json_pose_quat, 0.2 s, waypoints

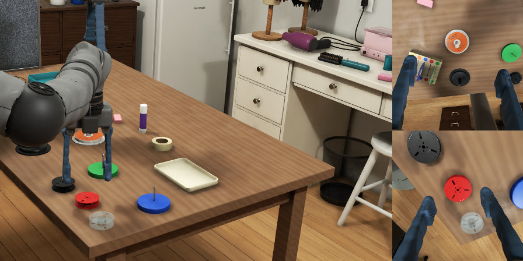R 495 -44 74, -1 0 -100, 100 0 -1, 72. L 564 327 276, 0 0 -100, 6 -100 0, 124. Camera 333 -1256 680, 30 88 -37, 95 -29 7
{"right": {"position": [0.495, -0.044, 0.074], "rotation": [0.000, -0.706, -0.708, 0.004], "gripper": 0.072}, "left": {"position": [0.564, 0.327, 0.276], "rotation": [0.000, 1.000, 0.031, 0.000], "gripper": 0.124}}

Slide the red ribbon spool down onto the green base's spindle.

{"right": {"position": [0.495, -0.044, 0.065]}}
